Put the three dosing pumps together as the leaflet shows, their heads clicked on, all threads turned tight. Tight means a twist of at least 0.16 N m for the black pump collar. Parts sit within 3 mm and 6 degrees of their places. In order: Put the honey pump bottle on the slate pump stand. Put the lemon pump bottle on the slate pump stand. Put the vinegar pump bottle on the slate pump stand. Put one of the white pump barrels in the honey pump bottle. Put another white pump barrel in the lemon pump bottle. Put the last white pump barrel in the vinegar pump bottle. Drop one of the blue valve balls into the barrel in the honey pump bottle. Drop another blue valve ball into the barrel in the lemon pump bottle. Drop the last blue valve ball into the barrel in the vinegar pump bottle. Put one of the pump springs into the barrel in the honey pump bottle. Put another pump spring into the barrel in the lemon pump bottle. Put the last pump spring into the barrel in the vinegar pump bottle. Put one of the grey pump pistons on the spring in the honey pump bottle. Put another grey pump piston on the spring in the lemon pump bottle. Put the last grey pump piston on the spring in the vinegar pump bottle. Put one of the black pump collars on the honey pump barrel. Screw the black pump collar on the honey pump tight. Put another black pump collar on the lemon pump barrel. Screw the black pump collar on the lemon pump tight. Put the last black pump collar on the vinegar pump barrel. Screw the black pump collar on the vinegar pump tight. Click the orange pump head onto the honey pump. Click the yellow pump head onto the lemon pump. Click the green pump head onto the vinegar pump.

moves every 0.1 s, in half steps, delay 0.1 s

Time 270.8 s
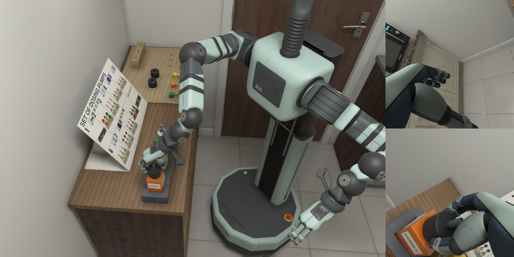C546 R465726413501600501400501496042t512511605i520565605m505565606r491535552e500646470 L580716353500600500586500551081t513510603i518411604m503411605r489410602e660681383

R502500504500472500500t501499500i500501500
R499498503500446500500i500501500m500501500e462482548
R501498502500420500500t500498500i500502500m500502500
R501496502498404501500t500495500i500505500m500506500
R500498504498400501500t500495500i500506500m500507500r500500503
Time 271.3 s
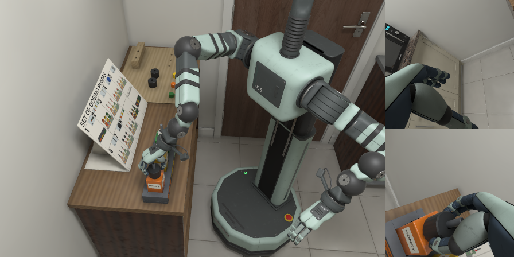C546 R465726413500600501407501462045t513510605i520567605m505567606r491535550e493642479 L580716353500600500586500551081t513510603i518411604m503411605r489410602e660681383

R500498504499400498500r500499504
R499498503499398498500m500502500r500499504
R498498501498398501500m500500499r500500503
R498498501498398501500r500500502
R499498503500398500500
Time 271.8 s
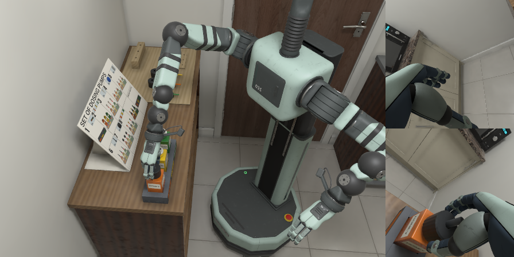C546 R465726413500600500478500403055t513505605i520573605m505573606r491534554e484641497 L580716353500600500586500551081t513510603i518411604m503411605r489410602e660681383

R502500504500398500500
R502500504500412500500t500503500i500497500m500497500
R502500504500434500500t500504500i500495500m500495500
R502500505499460498500t500504500
R502500505501484497500t500504500i500495500m500495500
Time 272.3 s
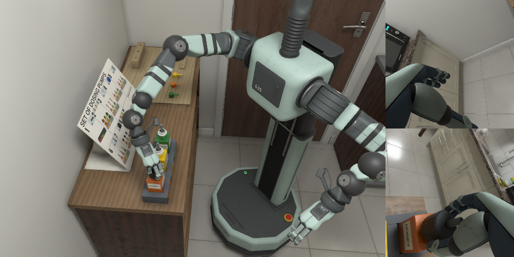C546 R465726413500600500558500419051t513507605i520570605m505571605r491534555e484650489 L580716353500600500586500551081t513510603i518411604m503411605r489410602e660681383

Rt500504500m500496500
Rt500504500
Rt500504500i500498500
R499498503500522500500t501515498i499492499m500493499r500500498
R499498503500562500500t502526494i499486498m499487497e487468545
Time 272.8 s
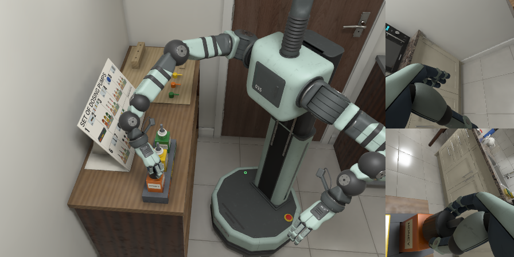C546 R465726413501600500564500423043t513511605i520566605m505566605r491534555e485652487 L580716353500600500586500551081t513510603i518411604m503411605r489410602e660681383

R502496504498590501500t502526494r500500497
R502496504499598503500t502521495i499488498
R501496502500600500500t502515497i499491498m500492498r500500498
R500496500500600500500t502511499i499493499m501494499r500500498
R500496500500600500500t503508499i499494499m501496499r500500498
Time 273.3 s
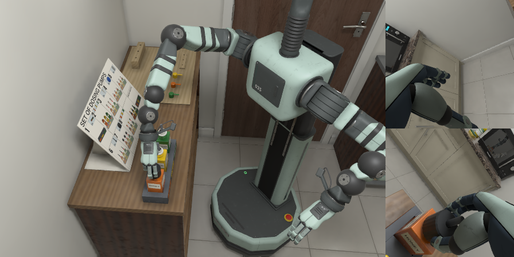C546 R465726414501600501491501400038t511513604i520564605m505564605r492534552e483643498 L580716353500600500586500551081t513510603i518411604m503411605r489410602e660681383

R501496502499600503500t503506500i499496500m500497500r500500498
R501498502501598502500t503505500i499497500m500498500r500501498e533502431
R502498499500598500500t502504500r500501499
R503500501500600500500i499497500m500499500r500501501
R501500502501600502500t502504500i500498500r500500502
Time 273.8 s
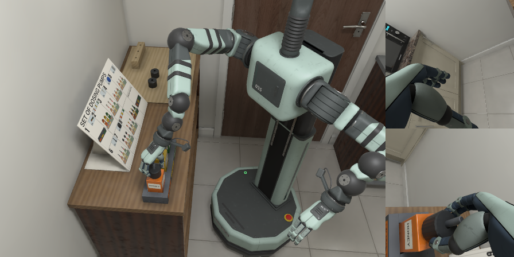C546 R465726414500600501414501449041t512511605i520564606m505564605r491535549e490641484 L580716353500600500586500551081t513510603i518411604m503411605r489410602e660681383

R503500503502578499500t501502500i500499500r500500501
R503500503500538500500t500501500i500500499m500499500r500500499
R502500504500500500500t500499500i500501500m500501500
R502500504500472500500
R501500502500446500500t500499500i500501500m500501500
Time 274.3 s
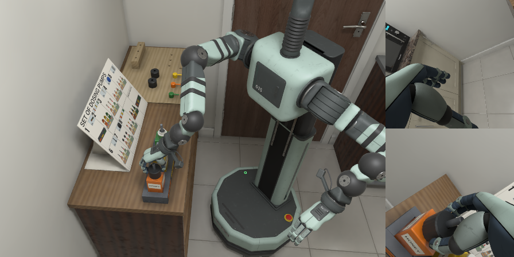C546 R465726413500600501400500498042t512510605i520565605m505565606r491535550e500647470 L580716353500600500586500551081t513510603i518411604m503411605r489410602e660681383

R501498502500420500500t500498500i500501500m500501500
R501496502500404500500t500495500i500505500m500506500e446476590
R501496502499400498500t500494500i500507500m500509499r500499503
R499498503499400498500t501497500r500499504
R499498503498398501500m500503500r500499505
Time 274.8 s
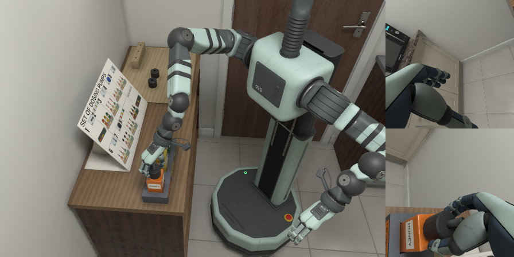C546 R465726413500600501428501431052t512506605i520570606m505571606r492535550e488640489 L580716353500600500586500551081t513510603i518411604m503411605r489410602e660681383

R499498503498398501500
R501498502499398498500m500499500r500500502
R501500502499398498500m500499500
R499500503500398500500r500500501
R500500504500412500500t500502500i500497500m500497500
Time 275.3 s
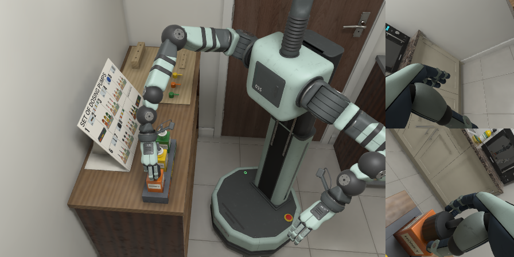C546 R465726413500600500516500401056t513505605i520573606m505574605r492534555e483644496 L580716353500600500586500551081t513510603i518411604m503411605r489410602e660681383

R502500504500434500500t500503500i500496500m500495500
R502500505499460498500m500495500
R502498505499484498500t500503500i500496500m500495500
Rt500503500i500495500m500496500
Rt500503500
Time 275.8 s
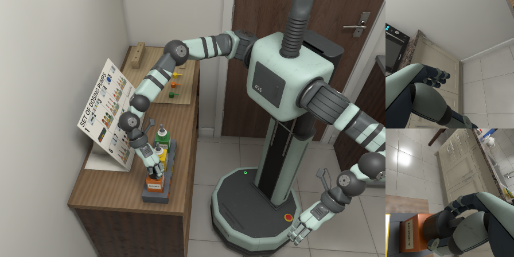C546 R465726413501600500564499423048t513508605i520569606m505568605r492534555e485653487 L580716353500600500586500551081t513510603i518411604m503411605r489410602e660681383

Rt500504500m500499500
R501500502500502500500
R501498502500524500500t500506499i499495499m500496499r500500499
R499498503500562500500t501516497i499490498m500491497r500500498e486470543
R502498504498590501500t502524494i499487497m500488496r500500497
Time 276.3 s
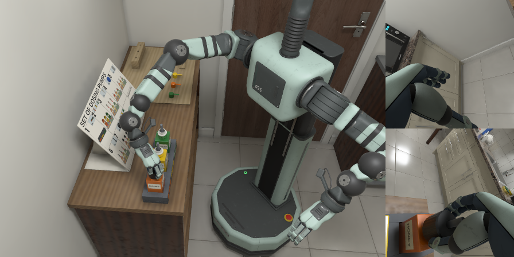C546 R465726413501600500558500419042t513511605i520565605m505566605r492534555e484651488 L580716353500600500586500551081t513510603i518411604m503411605r489410602e660681383

R502496505501598502500t502520496i499490498m500492498
R501496502500600500500t502516497i499490499m500493499r500500498
R500496500498600501500t502511499i499492500m500494500r500500498
R501496502500600500500t502508499i499494500m500496500r500500498
R501498502500600500500t502506499i499495499m500497499r500500498
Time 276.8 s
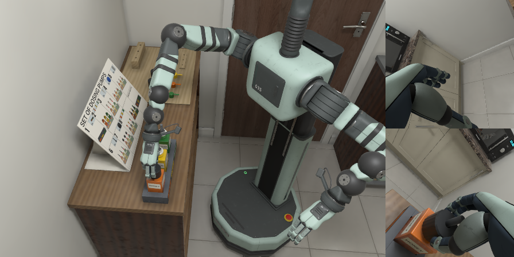C546 R465726413500600500472500404039t512513604i521564606m505564605r492534552e483642497 L580716353500600500586500551081t513510603i518411604m503411605r489410602e660681383

R500498500501600502500t503505499i499496499m500498499r500501498
R503498501501600502500t503504500i499497500m500499500r500501499
R503500501500600500500t502503500r500501500e552530405
R501500502502600499500r500500502
R503502503502578499500t501502500i500499500m500499500r500500501
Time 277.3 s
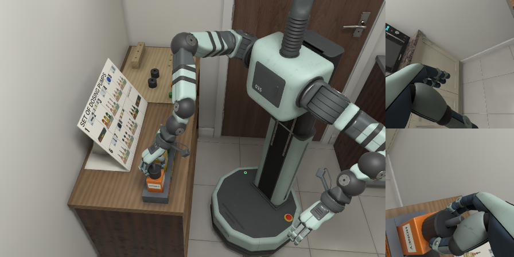C546 R464726413500600500406500467041t512511604i520564606m505564605r492535550e493643479 L580716353500600500586500551081t513510603i518411604m503411605r489410602e660681383

R505500502500538500500t500501500i500500499m500500499r500500499
R503500503500500500500t501500500i500501500
R502500504500472500500t500499500i500501500m500501500r500500499
R500500504500446500500i500501500m500501500
R499498503500420500500t500498500i500501500m500502500
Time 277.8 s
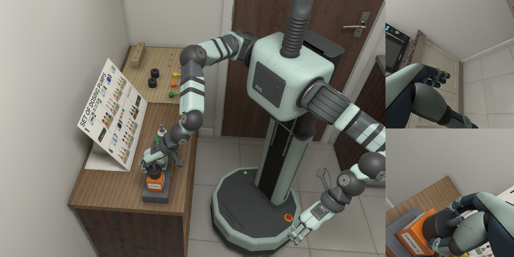C546 R465727414500600501400500492043t513510604i520565606m505565605r492535549e498646471 L580716353500600500586500551081t513510603i518411604m503411605r489410602e660681383

R499498503500404500500t500495500i500505500m500506500e444478591
R501498502500398500500t500495500i500508500m500508500r500499503
R499496503499398498500t500497500i500506500m500506500r500499504
R499498503499398498500r500500505
R499498503498398501500r500500503
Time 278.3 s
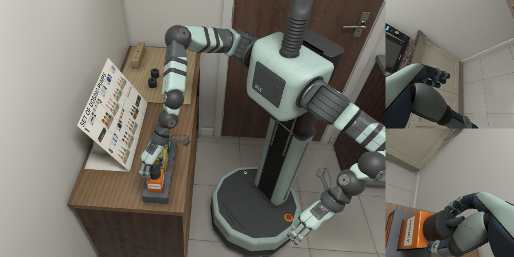C546 R465726413500600501442501419055t512505605i520572606m505572605r492534552e485641493 L580716353500600500586500551081t513510603i518411604m503411605r489410602e660681383

R500498500498398501500r500500502
R500500500499398498500
R499500503499398498500r500500501
R500500504500410500500t500504500i500498499m500497500
R502500504500434500500t500507500i500495499m500493500
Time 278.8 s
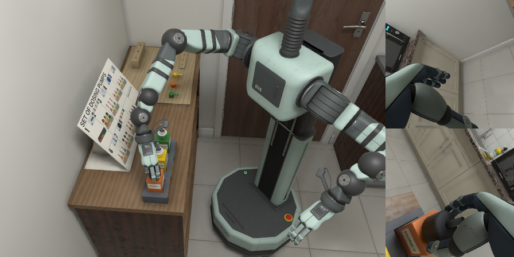C546 R465726413500600500534500406056t512505604i520573606m505573605r492534555e483647493 L580716353500600500586500551081t513510603i518411604m503411605r489410602e660681383

R503498503500460500500t500510500i500492500m500490500
R502498505500484500500t500505500i500494500m500495500
Rt500499500i500495500m500495500
Rt501506500
Rt502522496i499491499m500490498r500500498
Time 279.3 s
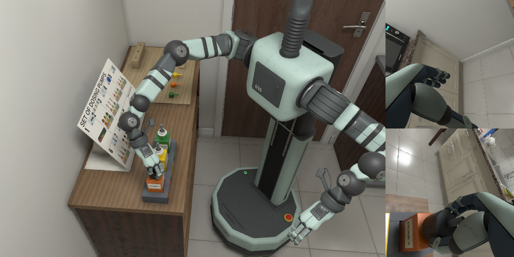C546 R465726413500600500564500423042t512511605i520566605m505565605r492534556e485653487 L580716353500600500586500551081t513510603i518411604m503411605r489410602e660681383

R501500502500500500500t503536489i498484497m500485495
Rt504538486i498482496m499482494r500500497
R502498504t504537486i498479495m499480493
Rt503534488i498480495m499482493r500500498
Rt502529491i498483497m500484495r500500498
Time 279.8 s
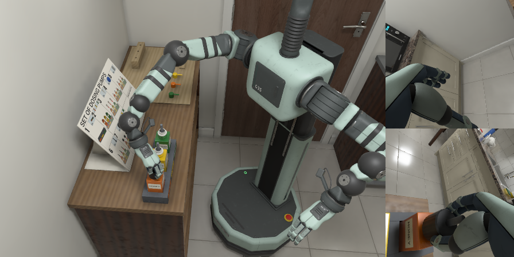C546 R465727413500600500564500423037t513515604i520565605m504564605r492534553e485653487 L580716353500600500586500551081t513510603i518411604m503411605r489410602e660681383

Rt502523494i499487498m501488497r500500498
Rt501515497i499491499m501492498r500500498
Rt501511498i499493499m501494499r500500498
Rt500508499i499495499m500495499r500501498
R502498504500504500500r500501498
R502498504500536500500t501513498i499493499m500493498
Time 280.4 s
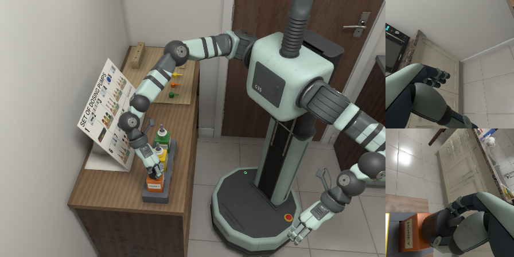C546 R465727413500600500564500423040t512512604i520565605m505564605r492534549e485653487 L580716353500600500586500551081t513510603i518411604m503411605r489410602e660681383

R500498504500570500500t502521496i499490499m500490497r500501499e485466550
R500498504498588501500t503530492i499486498m500486496
R500498504498592501500t504531491i499485497
R502498504500592500500t504529492r500501499
R501498502500592500500t504526493i498487497m499487496
